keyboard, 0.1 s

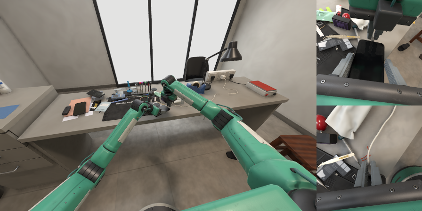R 83 508 626, 9 99 14, 77 1 -64, 8. L 16 497 565, 58 59 57, 70 0 -71, 71. Camera 565, 0 63 77, 100 0 0

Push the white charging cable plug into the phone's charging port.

R> a1 w1 x8 L> x16
